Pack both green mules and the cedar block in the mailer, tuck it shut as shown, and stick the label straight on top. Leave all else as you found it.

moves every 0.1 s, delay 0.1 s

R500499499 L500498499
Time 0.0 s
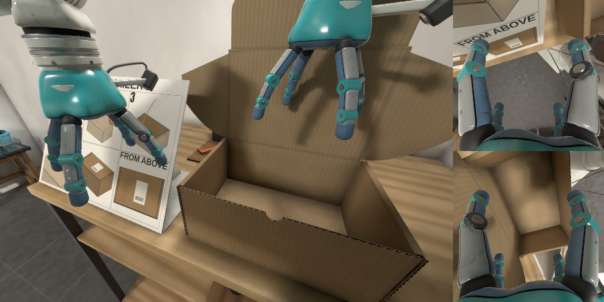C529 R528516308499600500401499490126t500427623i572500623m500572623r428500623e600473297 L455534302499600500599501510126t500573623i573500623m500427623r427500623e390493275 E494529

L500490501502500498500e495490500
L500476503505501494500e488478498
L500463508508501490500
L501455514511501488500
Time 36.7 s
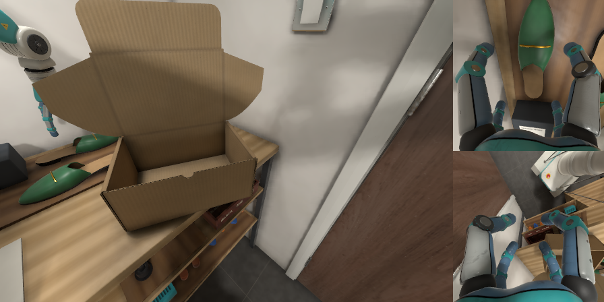C536 R562507273500600500409499540052t500467623i533500623m500533623r467500623e623470236 L374561372490599509599510501120t500567624i566500624m500433624r434500624e384465309 E524536

L501528501r498500499
L501524500
L500521500m500498499
L500519499
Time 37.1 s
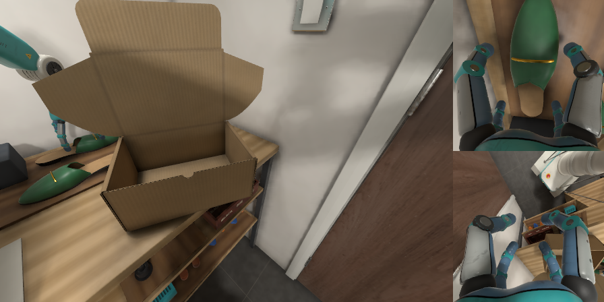C536 R562507273500600500409499540052t500467623i533500623m500533623r467500623e623470236 L374573373490599510600510501121t500567623i566500623m500433624r433500624e387476311 E524536

L500516499
L500509499
L499502499
hold
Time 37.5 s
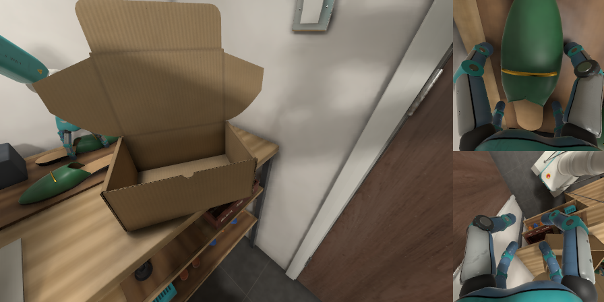C536 R562507273500600500409499540052t500467623i533500623m500533623r467500623e623470236 L374581373490599510600509501122t500568623i568500623m500432623r432500623e390483312 E524536

hold
Lt500494500i495500500m500505500r505500500
hold
Li495500500m500505500r505500500
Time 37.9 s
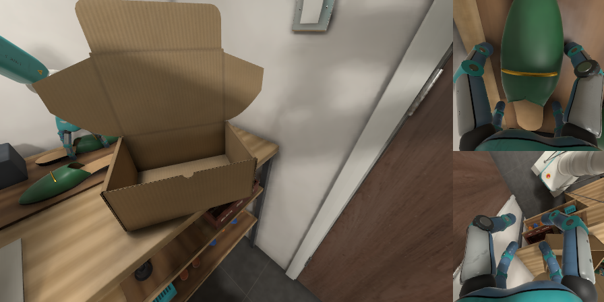C536 R562507273500600500409499540052t500467623i533500623m500533623r467500623e623470236 L374581373490599510600510501120t500567623i567500623m500433623r432500623e390483312 E524536

Lt500502500i495500500m500505500r506500500
Li495500500m500505500r506500500
L499499500500500500500i495500500m500505500r506500500
Li495500500m500505500r506500500
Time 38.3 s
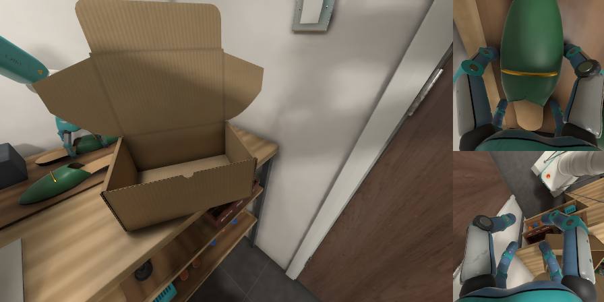C536 R562507273500600500409499540052t500467623i533500623m500533623r467500623e623470236 L374581373490599510600510501112t500565623i559500623m500440623r440500623e390483312 E524536

Li495500500m500505500r506500500
Li495500500m500505500r506500500
Li495500500m500505500r506500500
Li495500500m500505500r506500500
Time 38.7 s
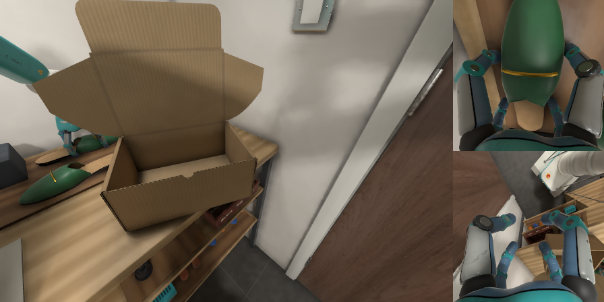C536 R562507273500600500409499540052t500467623i533500623m500533623r467500623e623470236 L374581373490599510600510501107t500566623i554500623m500446623r446500623e390483312 E524536

Li499500500m500505500r506500500
Lm500505500r506500500
Lm500505500r506500500
Lt500492500i496500500m500504500r504500500
Lt500485501i487500500m500512500r512500500
Lt500480501i478500499m500520498r520500498
Lt500480501i475500498m500524497r523500497
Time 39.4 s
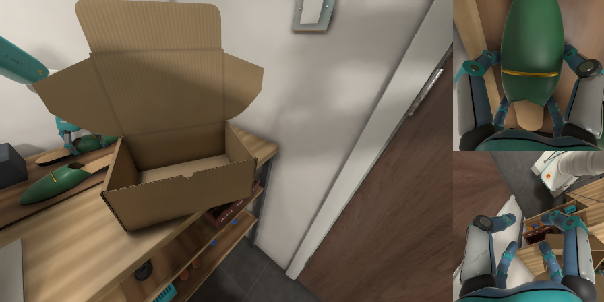C536 R562507273500600500409499540052t500467623i533500623m500533623r467500623e623470236 L374581373490599510600510501098t500562623i553500623m500451623r453500623e390483312 E524536

L500492500
L500480500
L500469500
L500463499
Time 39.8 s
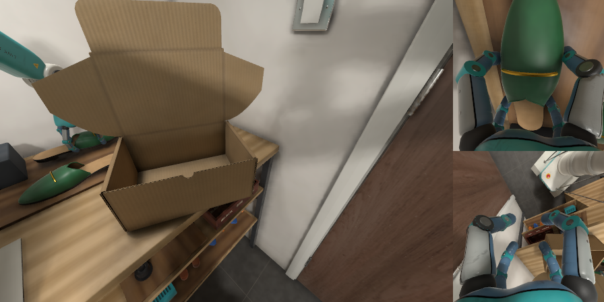C536 R562507273500600500409499540052t500467623i533500623m500533623r467500623e623470236 L374576373490599510600510501096t500562623i552500623m500452623r454500623e389480312 E524536

Re500499500 L503458499e492465495
L506452499
L509447498
L510446495
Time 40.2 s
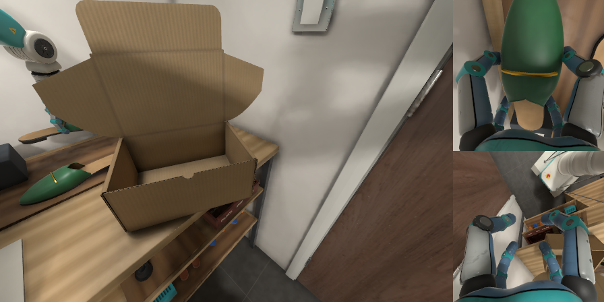C536 R562507273500600500409499540052t500467623i533500623m500533623r467500623e623470236 L376558373490599510600510501096t500562623i552500623m500452623r454500623e384465309 E524536

L512446494500501499500i476499497r522499496
L513447492500502499500i476499497r522499496
L514447490500502499500i476498498r522498496
L515448488500503499500i477498498r522498496
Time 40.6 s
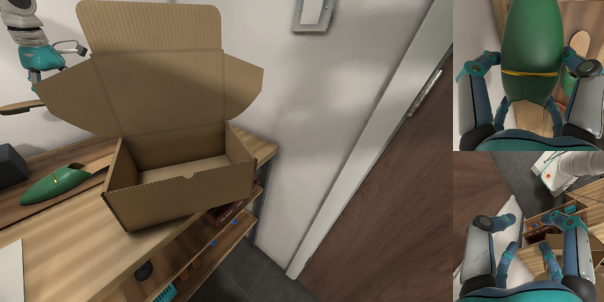C536 R562507273500600500409499540052t500467623i533500623m500533623r467500623e623470236 L382535370492599510600509499096t500562623i552500623m500452623r454500623e378451301 E524536

L516449486500504499500i477498498r522498496
L516449485500505500500i477498498r522498496
L517450483500505500500i477498498r522498496
L518452481500504499500i477498498r522498496
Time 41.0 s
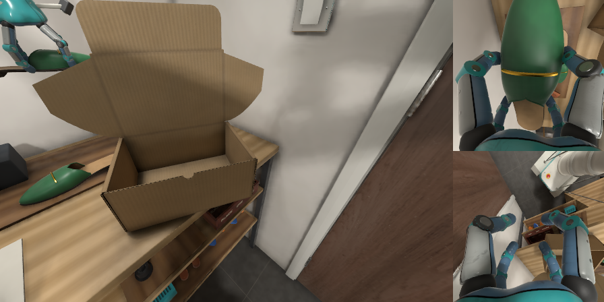C536 R562507273500600500409499540052t500467623i533500623m500533623r467500623e623470236 L389513364493599512599508493096t500562623i552500623m500452623r454500623e372445292 E524536

L519453479500504499500i477498498r522498496
L521454477499504499500i477497498r522497496
L523457475499504499500i477497498r522497496
L525459474500505499500i477497498r522497496
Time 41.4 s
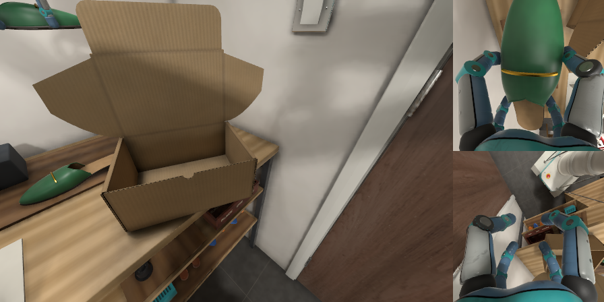C536 R562507273500600500409499540052t500467623i533500623m500533623r467500623e623470236 L397496356495599512599507487096t500562623i552500623m500452623r454500623e368443285 E524536

L527462472500504499500i477497498r522497496
L530465470500504500500i477497498r522497496
L534470470500504500500i477497498r522497496
L538477470500505500500i477497498r522497496
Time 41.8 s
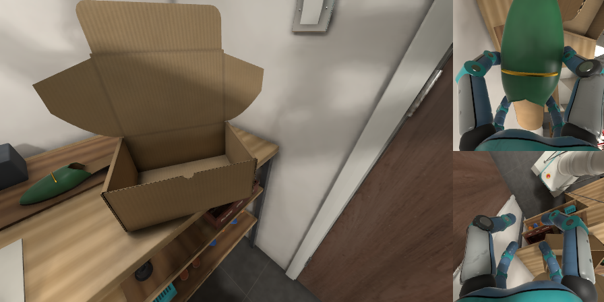C536 R562507273500600500409499540052t500467623i533500623m500533623r467500623e623470236 L409480344496599513598506481096t500562623i552500623m500452623r454500623e367442282 E524536

L542486471499505500500i477496498r522497496
L545495473499504500500i477496498r522496496e513486510
L546505478500504500500i477496498r522496496
L547514483500505500500i477496498r522496496
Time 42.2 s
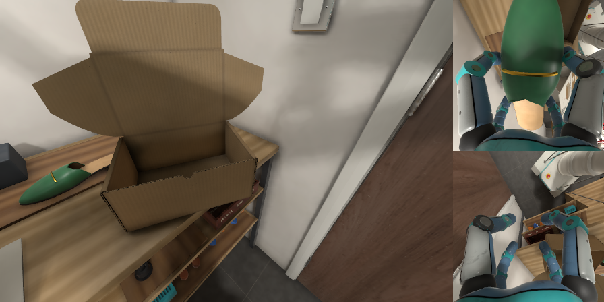C536 R562507273500600500408500540052t500467623i533500623m500533623r467500623e623469236 L429473331497599513596507474096t500562623i552500623m500452623r454500623e371437285 E524536

L545525490499505500500i477496498r522496496
L542531496500504500500i477496498r522496496
L538535500500504500500i477496498m500523496r522496496
L535538503500505500500i477496498r522496496
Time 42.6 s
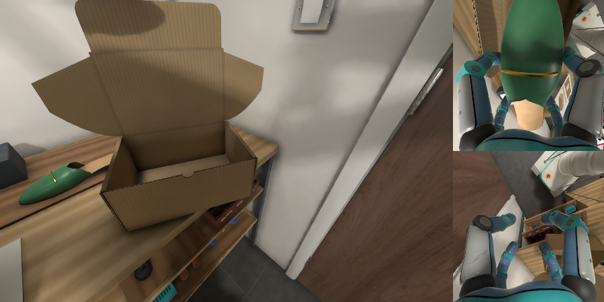C536 R562507273500600500409499540052t500467623i533500623m500533623r467500623e623469236 L449485327496599513594508467096t500562623i552500623m500452623r454500623e381431294 E524536

L532541505500505500500i477496498r522496496e531500526
L529543507500505500500i477496498r522496496e532503526
L526544509500504500500i477496498r522496496e531508525
L524545509500504500500i477496498r522496496
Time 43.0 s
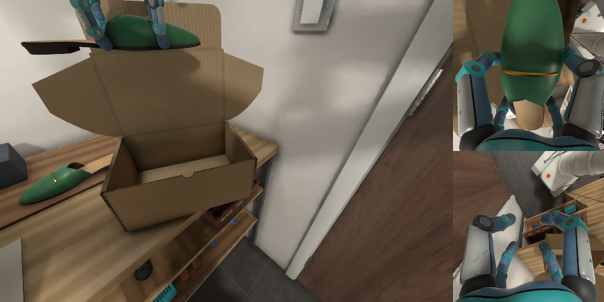C536 R562507273500600500409499540052t500467623i533500623m500533623r467500623e623470236 L462504330496599513591509460096t500562623i552500623m500452623r454500623e395431306 E524536

L521546509500503500500i477496498r522496496
L517548509i477495498r522496496
L514548508501501500500i477495498r522495496
L511548507i477495498r522495496e524524516
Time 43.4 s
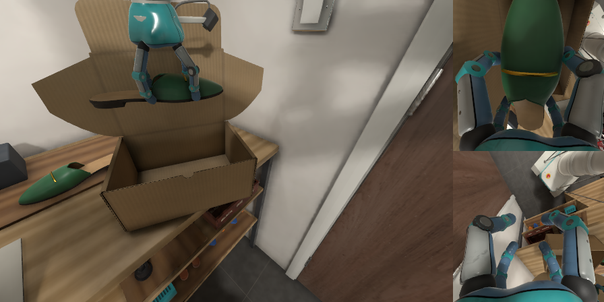C536 R562507273500600500409499540052t500467623i533500623m500533623r467500623e623469236 L471526334496599513590509457096t500562623i552500623m500452623r454500623e408439316 E524536

L507542504i477495498r522495496e520522512
L503533501i477495498r522495496e513519508
L501521500i477495498r522495496
L500507500i477495498r522495496
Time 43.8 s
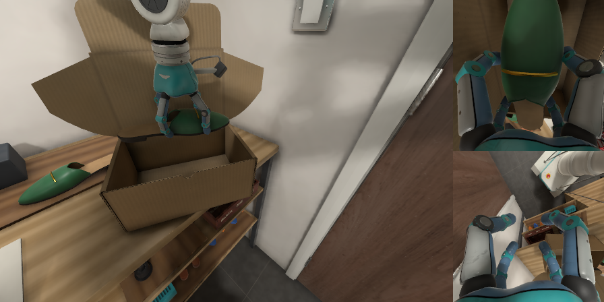C536 R562507273500600500408499540052t500467623i533500623m500533623r467500623e623469236 L474543336495599513590510457096t500562623i552500623m500452623r454500623e417448322 E524536

Li477495498r522495496
Li477495498r522495496
Lt500482501i477495498r522495496
L499506500i477495498r522495496
L498521502i477495498r522495496
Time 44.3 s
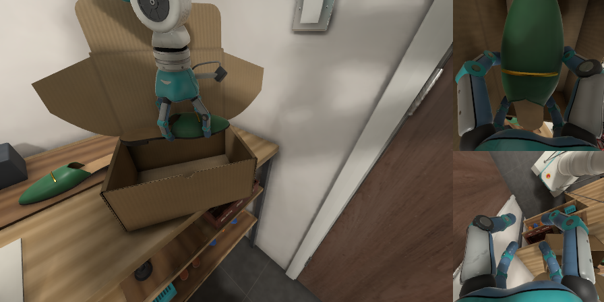C536 R562507273500600500409499540052t500467623i533500623m500533623r467500623e623469236 L474544336496599514590510457096t500562623i552500623m500452623r454500623e418450322 E524536

L498535504500499500500i477495498r522495496
L497542506i477495498r522495496
L497544506i477495498r522495496
L497542506i477495498r522495496e511529504
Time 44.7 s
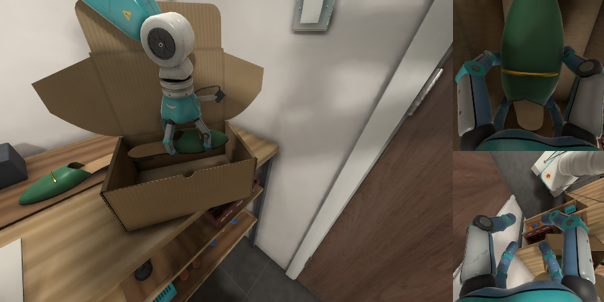C536 R562507273500600500409499540052t500467623i533500623m500533623r467500623e623469236 L473559338495599513590510458096t500562623i552500623m500452623r454500623e421459324 E524536

L497537506i477494498r522495496e511525502
L497532505i477494498r522495496
L498525503i477494498r522494496
L499517502500500499500i477494498r522494496
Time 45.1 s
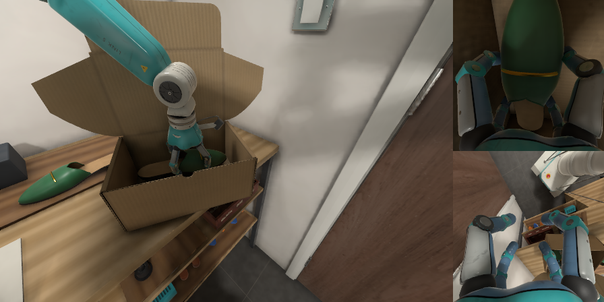C536 R562507273500600500408499540052t500467623i533500623m500533623r467500623e623469236 L472574341495599513590510458096t500562623i552500623m500452623r454500623e425471325 E524536

L500510500i477494498r522494496
Li477494498r522494496
Li477494498r522494496
Li477494498r522494496
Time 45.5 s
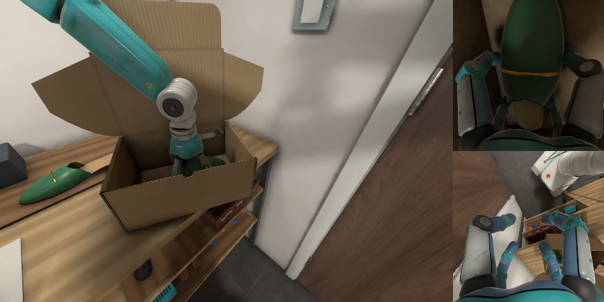C536 R562507273500600500409499540052t500467623i533500623m500533623r467500623e623469236 L472582342496599513590509458096t500562623i552500623m500452623r454500623e426476325 E524536

Li477494498r522494496
Li477494498r522494496
L500499499t500487502i482497499m500517498r516497498
Lt500496501i494498500m500506500r506498500
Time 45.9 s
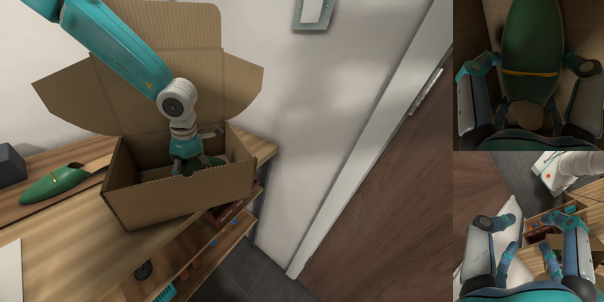C536 R562507273500600500409499540052t500467623i533500623m500533623r467500623e623469236 L472582342496599513590509458096t500562623i552500623m500452623r454500623e426476325 E524536

Lt500501500i501500500m500499500r499500500
Lt500502500i502500500m500498500r498500500
Lt500503499i503500500m500497500r497500500
Lt500504499i504500500m500496500r496500500
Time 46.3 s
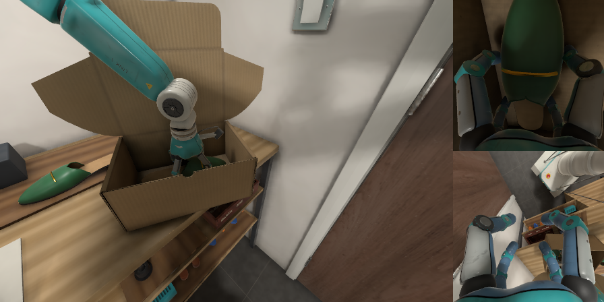C536 R562507273500600500409499540052t500467623i533500623m500533623r467500623e623469236 L472582342496599513590509458100t500564622i554500623m500450623r452500623e426476325 E524536

Lt500507500i512500500m500486500r483500500
Lt500502501i510500500r485500500
Lt500498501i506500500
Lt500495501
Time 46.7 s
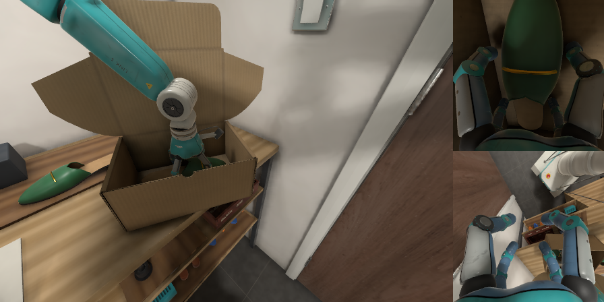C536 R562507273500600500409499540052t500467623i533500623m500533623r467500623e623469236 L472582342496599513590509458117t500570622i563500623m500440624r440500624e426476325 E524536

hold
hold
L499496499
L499486499
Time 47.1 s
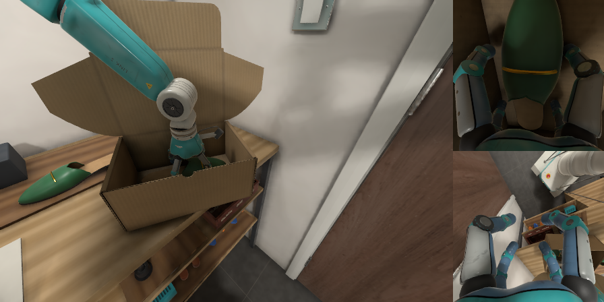C536 R562507273500600500409499540052t500467623i533500623m500533623r467500623e623469236 L472582342496599513590509458116t500565623i564500623m500436623r436500623e426476325 E524536

L500474499
L501466498
L501462496
L502456492e494470498
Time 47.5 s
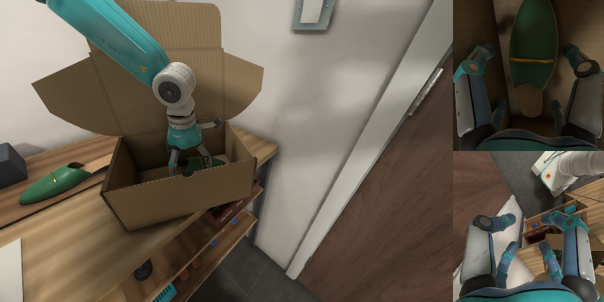C536 R562507273500600500409499540052t500467623i533500623m500533623r467500623e623469236 L472572342496599513590509458116t500565623i564500623m500436623r436500623e423469325 E524536

L502451489
L498452485500498500500
L492459481499494500500
L484469477498489498500
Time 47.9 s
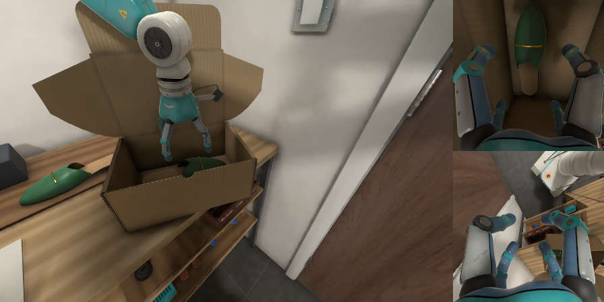C536 R562507273499600500409499540052t500467623i533500623m500533623r467500623e623470236 L472553337496599513591509459116t500565623i564500623m500436623r436500623e418456323 E524536

L477478474497485496500
L473482475496483494500e463487484
L472482477495483494500
L472483478494484494500
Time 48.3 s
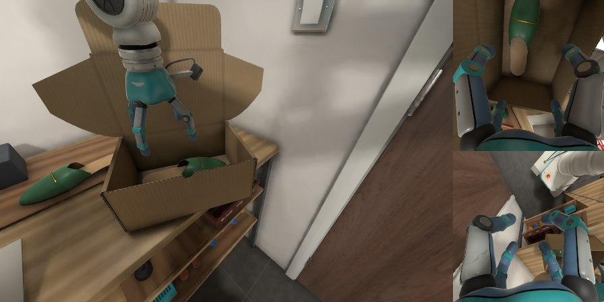C536 R562507273499600500408499540052t500467623i533500623m500533623r467500623e623470236 L464543327500600509598502478116t500565623i564500623m500436623r436500623e404448318 E524536

L472484480493484493500
L471484482493484493500
L470484483493484493500
L469485484492485493500
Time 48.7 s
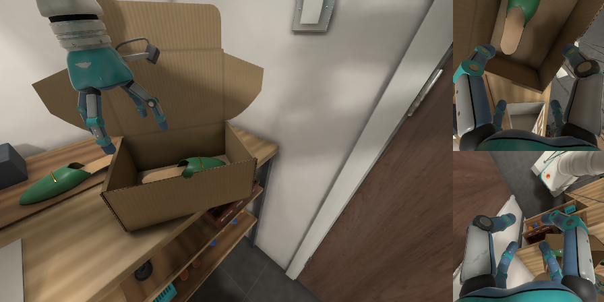C536 R562507273499600500408499540052t500467623i533500623m500533623r467500623e623470236 L452536318509600501600491503116t500565623i564500623m500436623r436500623e386446306 E524536

L468485486492485494500
L467485488492484495500
L466484489492484495500
L465484489491484496500
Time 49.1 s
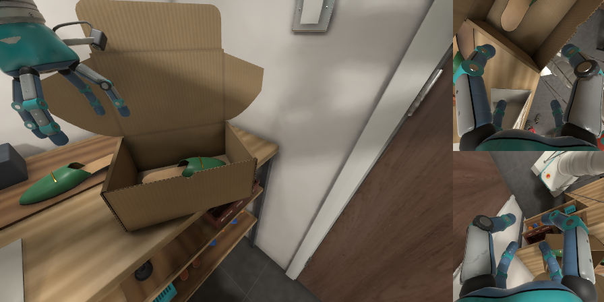C536 R562507273500600500409499540052t500467623i533500623m500533623r467500623e623470236 L438530311520598493594483528116t500565623i564500623m500436623r436500623e369446287 E524536

L464485490492484497500
L462486493492483498500e483510455
L460486495493483500500
L459487498494483502500
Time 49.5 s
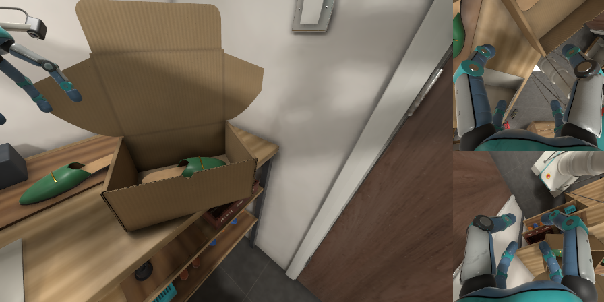C536 R562507273500600500409499540052t500467623i533500623m500533623r467500623e623470236 L422523307528595487583483553116t500565623i564500623m500436623r436500623e359449266 E524536

L458488501495482503500
L459490505496482504500
L459493508497483506500e498502484
L461498512498483507500e499502493
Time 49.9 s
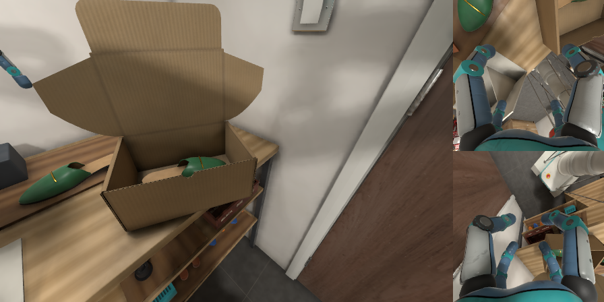C536 R562507273500600500409499540052t500467623i533500623m500533623r467500623e623469237 L404518308529595487566490575116t500565623i564500623m500436623r436500623e356451252 E524536

L464503517500483507500e500499499
L468510521501483507500e501497507
L474516523501483507500
L480522523501482507500
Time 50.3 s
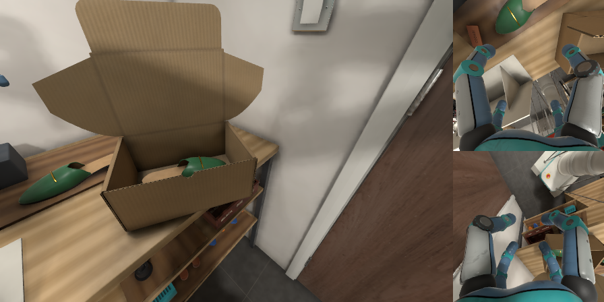C536 R562507273500600500409499540052t500467623i533500623m500533623r467500623e623469237 L388520315522597493545496589116t500565623i564500623m500436623r436500623e356451252 E524536

L486528523502482506500
L491533520503482505500
L495536517502482504500
L497537512502483502500
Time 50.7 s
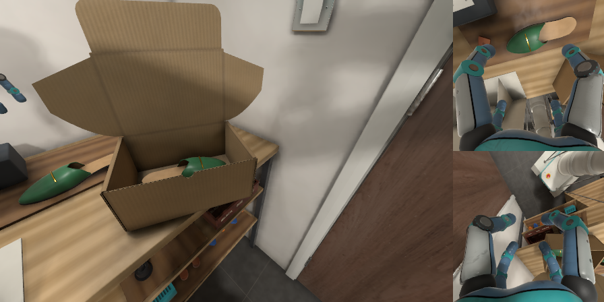C536 R562507273500600500409499540052t500467623i533500623m500533623r467500623e623469236 L381532325514599500519498598116t500565623i564500623m500436623r436500623e358449261 E524536

L499536508501483501500
L500530504501486500500
L500523502501490500500
L500512500500494500500
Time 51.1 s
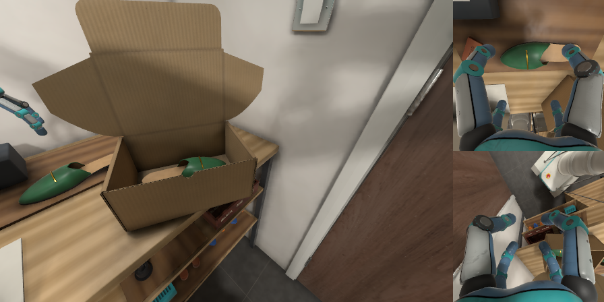C536 R562507273500600500409499540052t500467623i533500623m500533623r467500623e623469236 L381548329511599504495497600116t500565623i564500623m500436623r436500623e361449273 E524536

hold
hold
hold
L506510501t500503500i504500500m500496500r496500500
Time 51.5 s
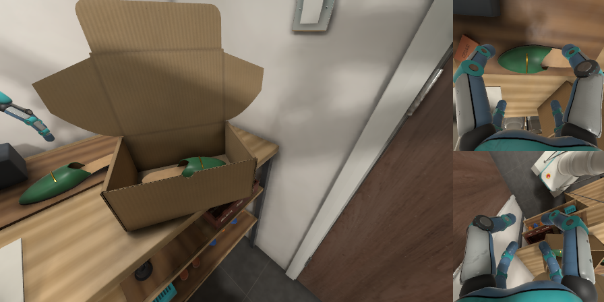C536 R562507273500600500409499540052t500467623i533500623m500533623r467500623e623469236 L381552330511599504489497599116t500565623i564500623m500436623r436500623e362449276 E524536

L512523503
L516531504501500501500e511511529
L517533504
L514531502
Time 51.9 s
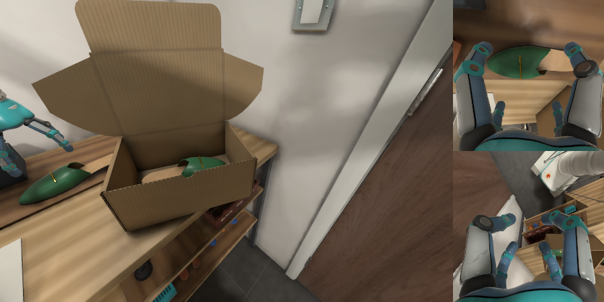C536 R562507273500600500409499540052t500467623i533500623m500533623r467500623e623469236 L386562331510599505490496599123t500568623i568500623m500432623r432500623e365451284 E524536

L510527503501500501500
L506525501
L502522500
L500520499
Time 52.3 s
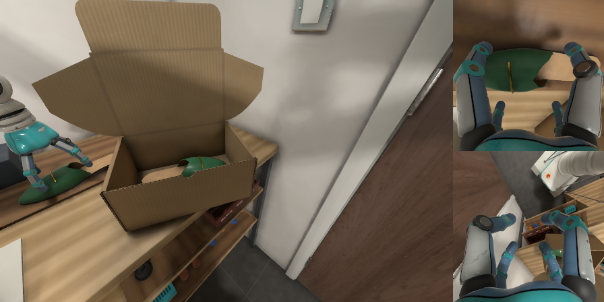C536 R562507273500600500409499540052t500467623i533500623m500533623r467500623e623469236 L390575332509599506490495599123t500568623i568500623m500432623r432500623e370458294 E524536

L499517499
L500509499
L500502499
hold
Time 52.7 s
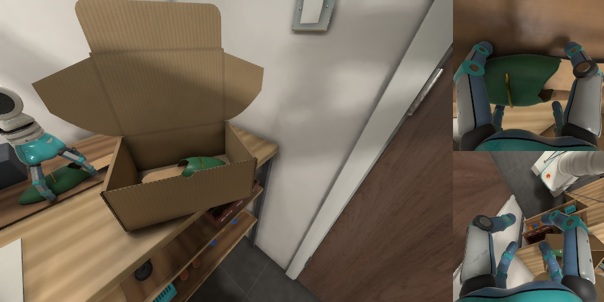C536 R562507273500600500409499540052t500467623i533500623m500533623r467500623e623469236 L390581332509599506490495599123t500568623i568500623m500432623r432500623e373463298 E524536

hold
Lt500494500i495500500m500505500r505500500
hold
Li495500500m500505500
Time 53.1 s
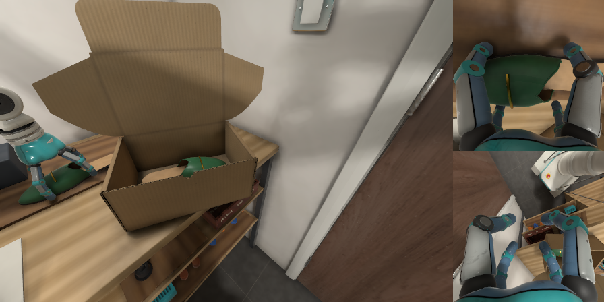C536 R562507273500600500409499540052t500467623i533500623m500533623r467500623e623469236 L390581332509599506490495599117t500565623i566500623m500434623r434500623e373463298 E524536

Lt500498500i495500500m500504500r504500500
Lt500499500i495500500m500505500r504500500
Lt500498500i495500500r504500500
Lt500498500i495500500m500505500r504500500
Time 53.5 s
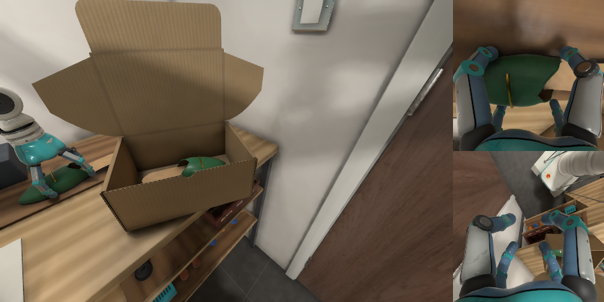C536 R562507273500600500409499540052t500467623i533500623m500533623r467500623e623469236 L390581332509599506490495599108t500561623i560500623m500440623r439500623e373463298 E524536

Lt500497500i495500500m500505500r504500500
Lt500497500i501500500m500505500r504500500
Lt500497500i501500500m500499500r505500500
Lt500497500m500499500r505500500
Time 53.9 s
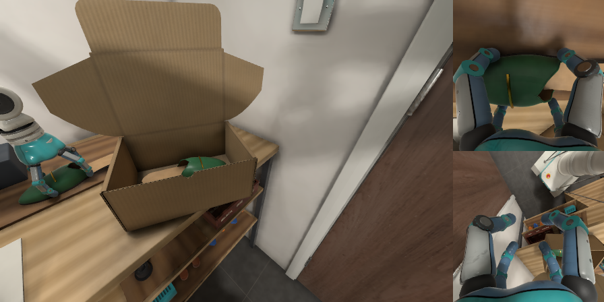C536 R562507273500600500409499540052t500467623i533500623m500533623r467500623e623469236 L390581332509599506490495599102t500558623i559500623m500443623r444500623e373463298 E524536

Lt500497500r505500500
Lt500497500r505500500
Lt500497500r505500500
Lt500497500r505500500
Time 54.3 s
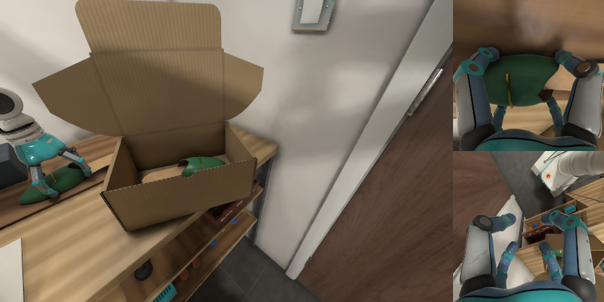C536 R562507273500600500409499540052t500467623i533500623m500533623r467500623e623469236 L390581332509599506490495599100t500555623i559500623m500442623r449500623e373463298 E524536

Lt500502500r505500500
Lr505500500
Lr505500500
Lr505500500
